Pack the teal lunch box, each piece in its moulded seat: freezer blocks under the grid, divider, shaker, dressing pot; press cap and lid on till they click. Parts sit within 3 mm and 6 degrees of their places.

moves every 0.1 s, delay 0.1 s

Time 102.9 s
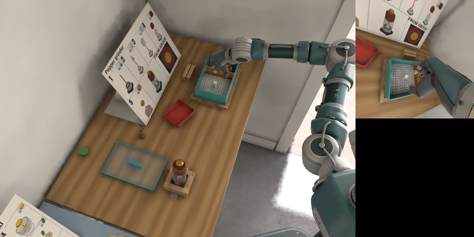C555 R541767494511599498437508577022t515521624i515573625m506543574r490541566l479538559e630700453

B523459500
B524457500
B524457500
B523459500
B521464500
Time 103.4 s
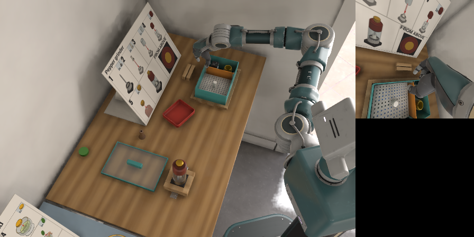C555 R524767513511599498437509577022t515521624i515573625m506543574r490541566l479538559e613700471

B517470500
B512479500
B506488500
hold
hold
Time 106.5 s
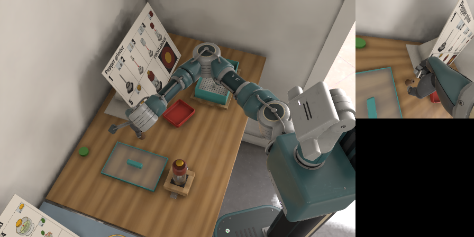C555 R456778430504600499459503591027t515517624i515576625m506543574r490541566l479538559e520727465

R441508479500504502500
R441508482500504502500
R443508484501504502500e465502451
R447508484501504502500
R458505488
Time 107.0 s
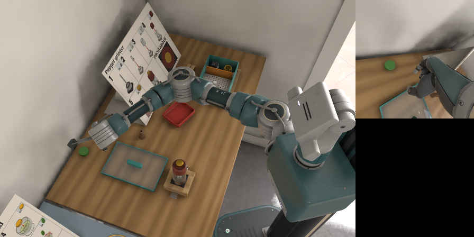C555 R426782420502600500466501594027t515517624i515576625m506543574r490541566l479538559e501730441

R471504492501502502500
R485501497
hold
hold
hold
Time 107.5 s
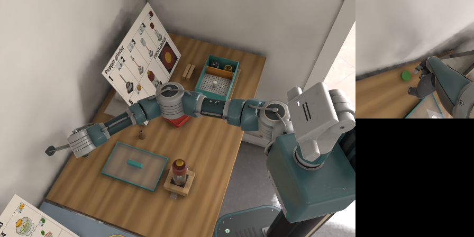C555 R415784417500600500468500595027t515517624i515576625m506543574r490541566l479538559e497730432

hold
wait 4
R502499500
hold
hold
hold
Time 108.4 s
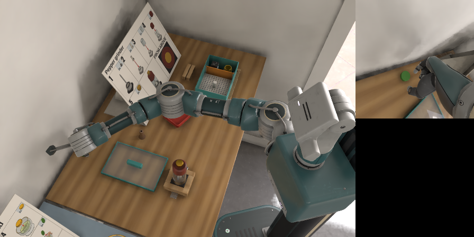C555 R415784417500600500468500595027t515517624i515576625m506543574r490541566l479538559e497730432

R496505501
R492511504
R491516504
R493517504
R496516501
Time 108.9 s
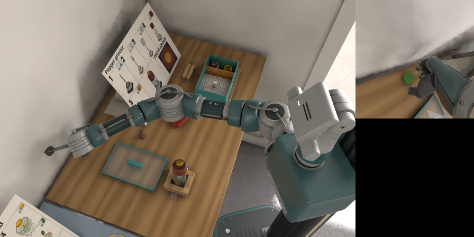C555 R412789418500600500468500595027t515517624i515576625m506543574r490541566l479538559e496733428

R500513501
R501507499
hold
Ri500501500
Rt501503500i500497500
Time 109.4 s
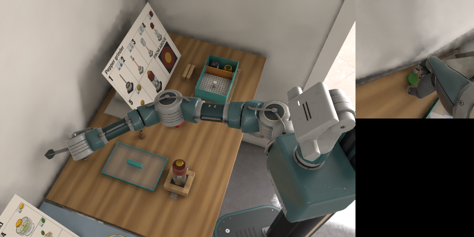C555 R411793419500600500468500595027t515517624i515576625m506543574r490541566l479538559e496734427

Rt500505500i500495500
hold
Rt500504500i500495500
Rt500503501i500495500
Rt500499501i500499500
Rt500503499i500495499m500500499l500501500
Rt501508498i501491498m500500497r500500497l501501498
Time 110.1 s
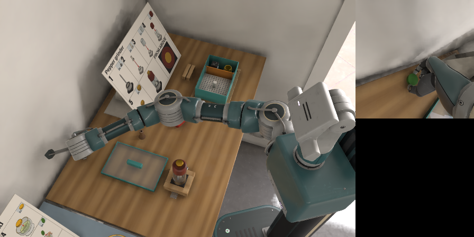C555 R411793419500600500468500595021t515521625i515571626m506543574r490541566l479538559e496734427

Rt501510498i501491498
Rt501511498i501490498m500500497r500500497l501501497
Rm500500497r500500497
Rm500500497l500500498
Rm500500497r500500497l500500498
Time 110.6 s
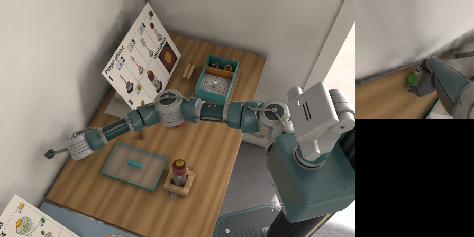C555 R411793419500600500468500595019t515523624i515570625m507543569r490541562l479540556e496734427

R502497500
R503486500499499500500t500510498m500500497r500501497l500501498
R506474501499497500500
R516466505499490501500m500500497r500501497l500501498
R527465509498482501500e522484554
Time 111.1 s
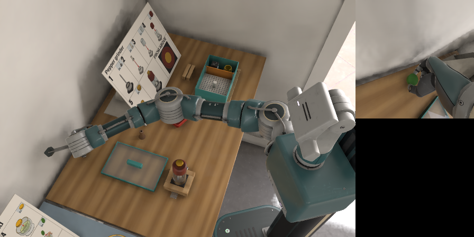C555 R412787419500600500465500594019t515523624i515570625m507543565r490541558l478541553e498731434

R539465515497475501500
R548466517496469501500m500501499r500501499l500501499
R553468518496466500500
R554468518496465499500
R553469518496465498500
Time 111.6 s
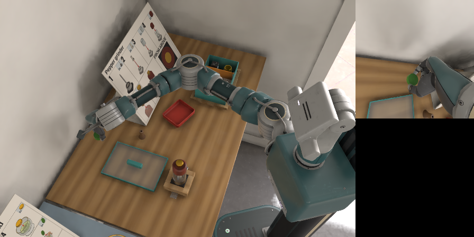C555 R434770427500600494425504566019t515523624i515570625m507544563r490542556l478542551e522723467

R552471519496465498500
R550476522496464498500
R547481526496464497500
R544488530496465497500
R541494533496465497500
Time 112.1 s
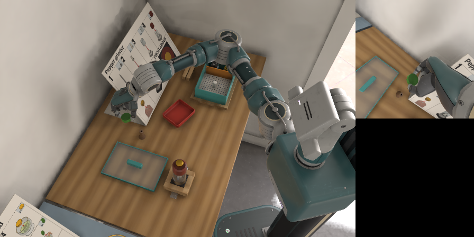C555 R459758439509599491401510510019t515523624i515570625m507544563r490543556l478542551e553715484

R538501538497465497500
R535507541498465496500e531494505
R531513544498466496500e519498502
R528517544499468496500e510500501
R523517538500473497500e504503501
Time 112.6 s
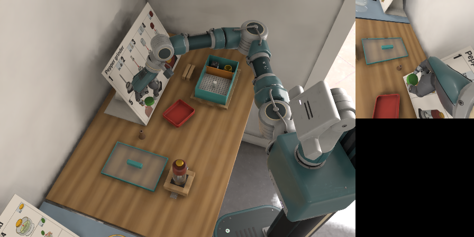C555 R477762459520598496414516452019t515523624i515570625m507544563r490543556l478542551e568712486

R517513528500479498500e499502500
R509507515500488499500
R504503506500495499500
hold
R501499499
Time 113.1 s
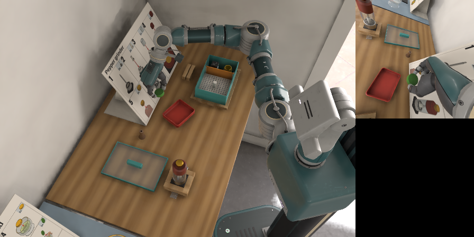C555 R483766470524597501429518432019t515523624i515570625m507544563r490543556l478542551e568712486

hold
B498499495
B493498482
B487495464
B482493448
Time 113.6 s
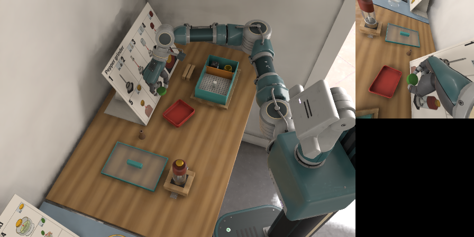C555 R490767476524597500426518435019t515523624i515570625m507544563r490543556l478542551e576712489

B477491437
B474491430
B473491427
B475491428
B477492434
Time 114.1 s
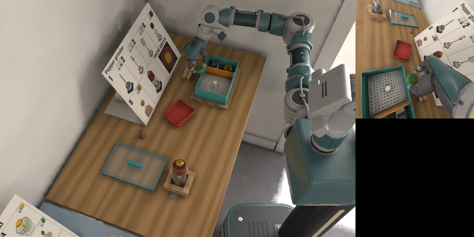C555 R533766506523597494412518455019t515523624i515570625m507544563r490543556l478542551e618712498

B481493445
B485495459
B491496476
hold
hold
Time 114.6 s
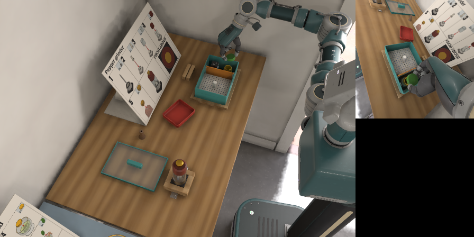C555 R558766518521597491407517467019t515523624i515570625m507544563r490543556l478542551e642712498

hold
hold
hold
hold
hold
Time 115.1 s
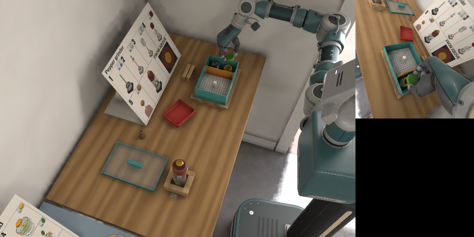C555 R556766517522597491407518466019t515523624i515570625m507544563r490543556l478542551e641712498

hold
R499505498
R497510497
R496512496501500499500
R496510497
R498506498
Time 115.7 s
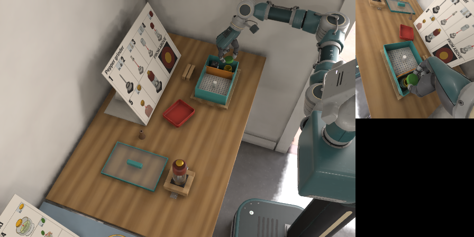C555 R555771517523597492408519467019t515523624i515570625m507544563r490543556l478542551e639712499

hold
hold
hold
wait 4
R502503500500499501500
R503508502
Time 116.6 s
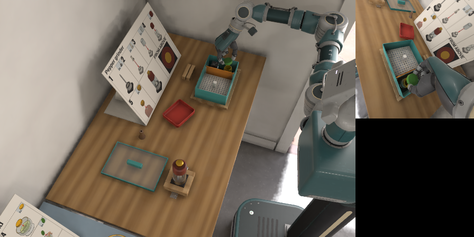C555 R555772517522597492408518466019t515523624i515570625m507544563r490543556l478542551e639712499

R503512503500499501500
R502514502
R501514500
R501512499
R501508499
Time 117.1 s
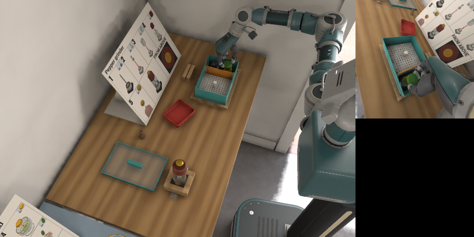C555 R556779518522597492408518465019t515523624i515570625m507544563r490543556l478542551e639712499

R501505499
R500504499
R500503498
R503502498
R505501497500499501500
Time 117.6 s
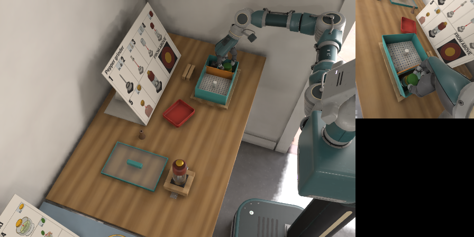C555 R556781518522597492408518465019t515523624i515570625m507544563r490543556l478542551e639712499

R506500497502499506500
R506500497504500512500
R506500498506501515500
R505501498506501514500
R501502499504500509500
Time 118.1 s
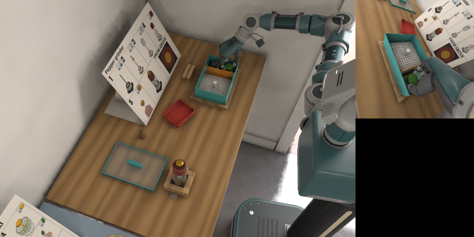C555 R558782517504600499406503466019t515523624i515570625m507544563r490543556l478542551e648710495

R499502500
hold
hold
hold
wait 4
R499501499
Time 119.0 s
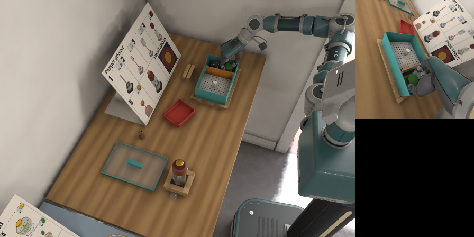C555 R557782518501600500406501466019t515523624i515570625m507544563r490543556l478542551e649711495

hold
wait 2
R500501499t500518496i503483496m500500501r500500501l501499501
R500503499t501528491i504473491
R500505499t502532489i505469489
R500506499t503533488i505469488m500501499r500501499
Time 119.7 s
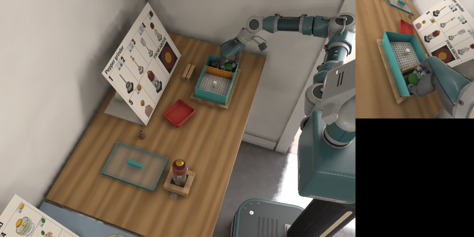C555 R557783518500600500406500466018t514524624i515569625m507544564r490542557l478541552e648711495

R500507499l500501499
R500509499t506531489
R500510501500500500500
R499500500
R500499500
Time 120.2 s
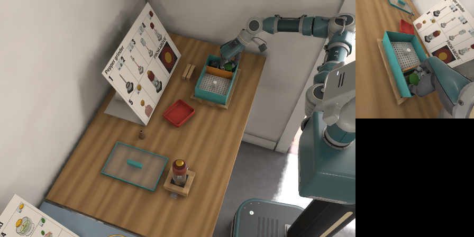C555 R557784517499600500406499466018t513524624i515568625m507545563r490543556l478542551e648711495

hold
hold
hold
R500501499
Rt503525493i504476492
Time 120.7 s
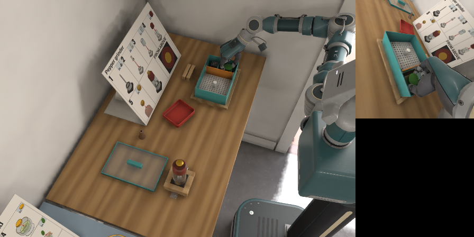C555 R557783517500600500406500466018t514524624i515568625m507545563r490543556l478542551e648711495

R501500499t501509498i501492498
R501499500t500499500i500501500
Rt500499500
Rt500498500i500501500
Rt500497500i500501500
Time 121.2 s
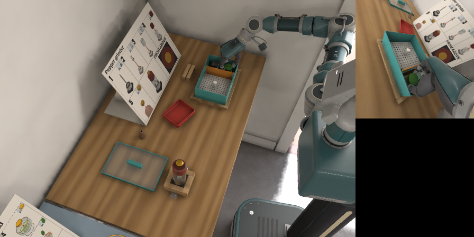C555 R557783518500600500406500466021t515522624i515571625m507545563r490543556l478542551e648711495

Rt500496500i500502500
Rt499496500i500502500
Rt499496500
Rt499495500i500499500
Rt498495500i500499500
hold
Rt498495500
R501497499
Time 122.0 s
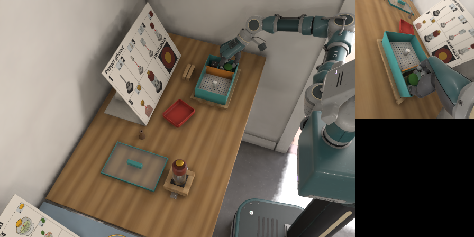C555 R557783518500600500406500466024t515520624i515573625m507545563r490543556l478542551e648711495

R502488499t498495500
R502477499t498495500
R501471499t499498500m500500501r500499501l500500501
R500473499t500501500m500499502r500499502
R500483498t502503500i500501500m500499505r500500503l500500503
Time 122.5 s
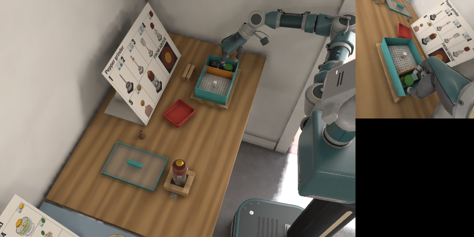C555 R557773518500600500406500466029t513515624i515573625m507545564r490542557l478542552e651710494

Rt502504500m500498507r500499504l500498503
Rm500499507l501496504
Rm500500506r500497504l501497504
R500499499r500500502l500500501
R500499499t500497501i501505501m499500506l500501500
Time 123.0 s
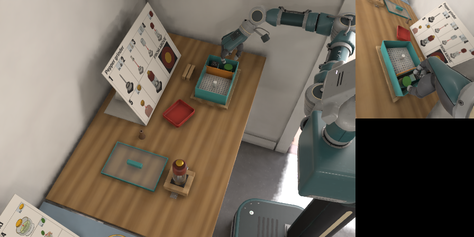C555 R557772518500600500406500466025t515519624i515574625m507544573r490540562l478539557e651709494

Rt500488502i502513502m499505523r499501501l500501500
Rt500478501i504524501m498526544r500500502l500500501
Rt501474499i506525498m499551545r500500502l500500502
Rt501480497i506518497m500555528r500500502l501499503
Ri505508498m503533508
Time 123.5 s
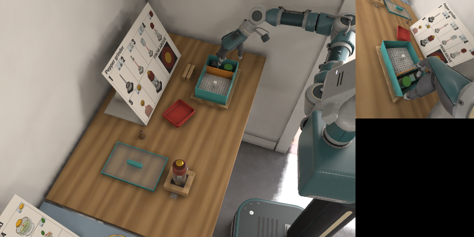C555 R557772518500600500406500466089t515491624i521601626m505589626r490541565l478539558e651709494

Rm502518500r500499501
Rm501507499r500499501
R499499497t500502501i500497501m500499499
R492499489500498500500t500508501i500492501m500489499
R482498478500495500500t500511502i500488501m500489500
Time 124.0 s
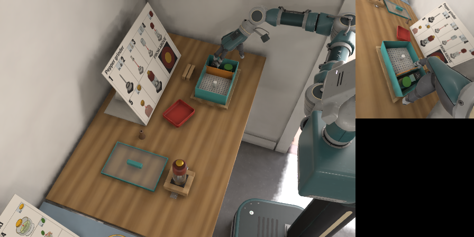C555 R556772516500600500406500465096t515490624i524601626m506600625r490540566l479539560e650709494

R471498464500492500500t500514501i500489500m500488500
R463497455500490500500i500490499m500488500
R458497449500489500500i500490500m500488500
R457497448500489500500t500503498i500488500m500488500
R457497447500489500500t500508499i500487500m500488500
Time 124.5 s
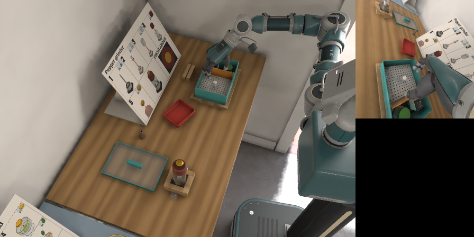C555 R538771495501600500414500449063t515504625i524583626m506581625r490540566l479539560e637712499

R457496447500489500500t500511500i500488500m500488500
R458497447500489501500t500512500i500490500m500495500
R458498447500489501500t500511500i500495500m500495500
R458499447500489501500t500511500i500496500e445510502
R458501448500489500500t500502499i500497499m500496499e442510497
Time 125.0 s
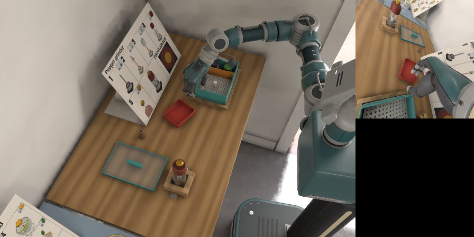C555 R515770468501600500425500433034t515521624i524569625m506569625r490540566l479539560e611719503

R458502448500489500500t500511498i499492499m500493498r500500498l500501498e442510493
R458504447499488500500t500502500i500501500m501500500r499500500l500501500e441512488
R458504447500488501500t500506500i500498500m500498500r500500499l500500499e440509483
R458506448500489501500t500498501i501504501m500504501r500500501l500500501
R459507448500489501500
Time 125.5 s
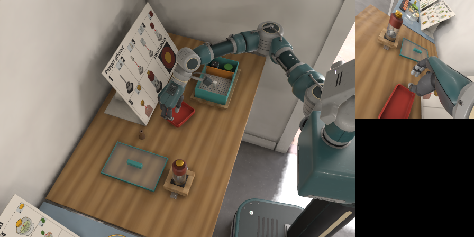C555 R493772442501600500441500420024t516527624i524566625m506566625r490540565l479539559e579724495

R459508448500489501500i500502500
R459508448500489501500
R459508448500489501500e447508457
R460508449500489501500e451505453
R462507452500490501500e457504451
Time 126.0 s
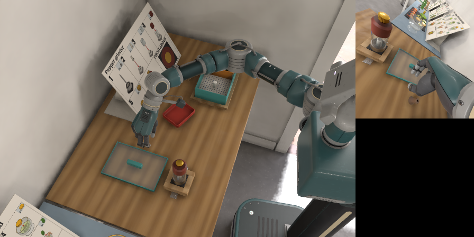C555 R471777416501600500458500409028t515526624i524568625m506569625r490540566l479539559e552728475

R471506462500492501500e466504457
R480504474500495501500
R490501487500497501500
hold
R501500499
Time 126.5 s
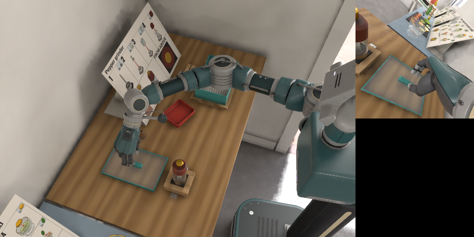C555 R462779404500600500466500406028t515525624i524568625m506569625r490540566l479539559e541729461

hold
hold
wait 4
R502499499
hold
R501499500
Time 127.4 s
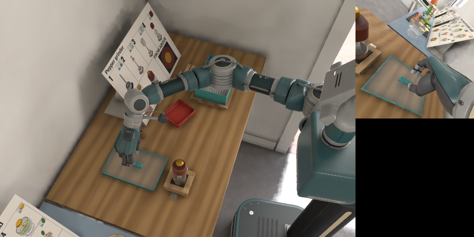C555 R462779404500600500466500406028t515525624i524568625m506569625r490540566l479539559e541729462

hold
R501499499
R501501499
R501508500500501500500
R501517500501502500500
R501522500
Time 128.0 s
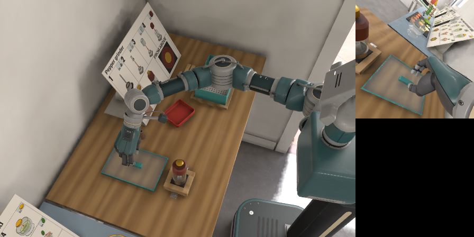C555 R462781405500600500465500406028t515525624i524568625m506569625r490540566l479539559e542731462

R501521500501501500500t500503500i500498500m500497500
R501518500t500505500i500496500m500495500
R501515499i500496500
R501508498i500499500m500499500
Rt500508498i499497499m500497498r500500498l500500499
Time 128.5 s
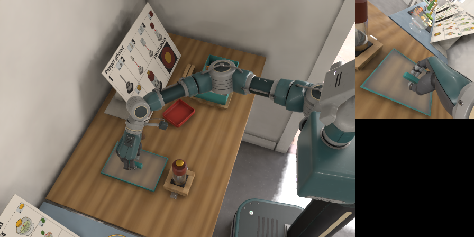C555 R462790405500600501464501407020t515530624i524564625m506565625r490540566l479539559e542735461

Rt501514495i499494498m500494497r500500497l501500497
Rt501513496i499493498m500493498r500500497
Rt502516494i499491497m499491497r500500497l501501497
R501499499t502518493i499490497m499490496r500500497l501500498
Rt502519493i499490497m499490496l500500498
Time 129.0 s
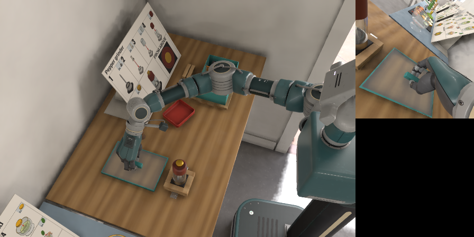C555 R462791405500600501464501407011t516536623i523562624m506562624r490540562l479540556e542735461

Rr500500497l500500498
Rt502520492i499490497m500490496l500500498
Rr500501497l500501498
R501497499
R501487500
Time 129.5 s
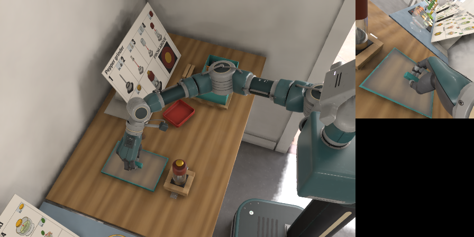C555 R462791405500600501464501407011t516536623i524561625m507562624r490541558l479540553e542735461

R503474502500502500500i498489497m499489496r500501499l500501498e501485507
R511463510500507500500e510479522
R520457520500512501500e520478535
R529457531499516501500r499501499e531479544
R534460537499519501500e541479547
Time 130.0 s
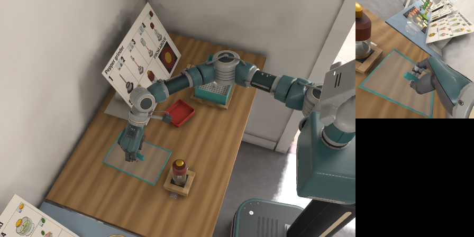C555 R467775411499600501454500411011t516536623i523561625m507561625r490542557l478542551e550725474

R537467541499522501500e548481546
R539473542500522501500
R542482544500522500500
R543490546500522500500
R544496547500522501500
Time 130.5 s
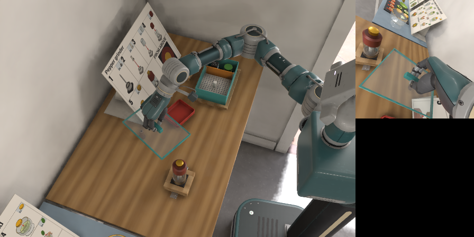C555 R487762433497600500424498435011t516536623i523561625m507561625r490542556l478542551e578718495

R544498548500521501500
R544499547500521501500
R543499547500521501500
R544500547501521500500
R544500548501521500500
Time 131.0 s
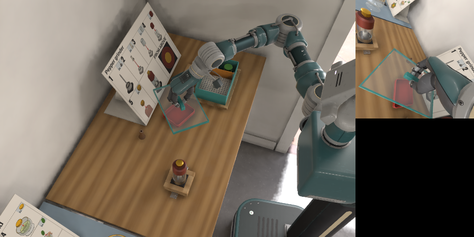C555 R509761458495600501405495468011t516536623i523561625m507561625r490542556l478542551e611717503

R544500547501521501500
R543500547501521501500
R544501547501521501500
R543502547501521500500e554496485
R542503546501521500500e549500483
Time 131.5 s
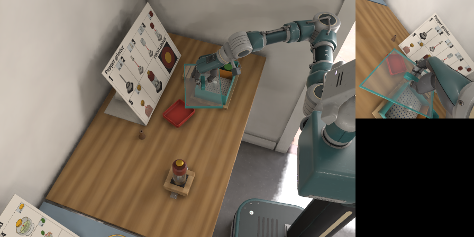C555 R531762483494600504400493506011t516536623i523561625m507561625r490542556l478542551e641713498

R539503542501520501500
R532502533501515501500
R522502523501510500500
R511501512501506499500
hold
